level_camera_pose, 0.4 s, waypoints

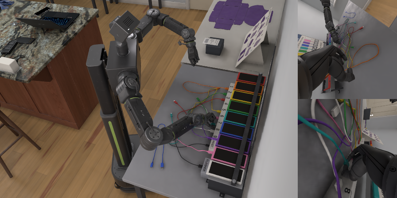R 230 1350 1076, 65 74 -17, 24 1 97, 6, tips 14 26 91, 15 50 91, 6 38 53, -8 37 47, -18 35 43. L 167 1229 1499, 34 94 -6, 17 0 99, 15, tips 14 -20 91, 14 -59 92, 6 -37 62, -8 -34 56, -17 -33 50. Base. Camera 1370, -8 71 70, 99 11 0
R557837519565574483524501597006t500500500i500500500m500500500r500500500l500500500 L542807625534594494517500599015t500500500i500500500m500500500r500500500l500500500 B500500500

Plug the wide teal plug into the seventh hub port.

R558838518563576481527502596000t501512494i503488492 Lr500500499l500500499
